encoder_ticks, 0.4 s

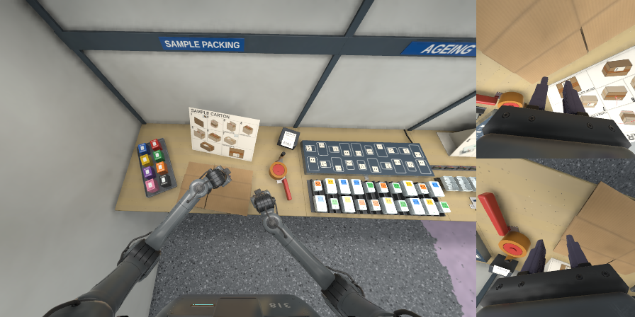R joints -8 15 -41 99 24 -70 -5, 368 -114 934, 32 -4 -95, -40 90 -17, 43. L joints 9 14 -37 88 -20 -63 6, 478 67 963, 38 -13 -92, 75 62 22, 31. Torso joints 690. Base. Head 0 67. Camera 218 0 1799, 39 0 -92, 0 -100 0
1962,2220,1581,3175,2316,1255,1997,43,2153,2210,1631,3051,1819,1334,2118,31,690,0,0,2048,2049,2811

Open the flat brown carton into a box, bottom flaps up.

2093,2195,1160,3019,2668,1349,1832,20,2153,2296,1623,3009,1705,1543,1992,11,691,0,0,2048,2048,2810
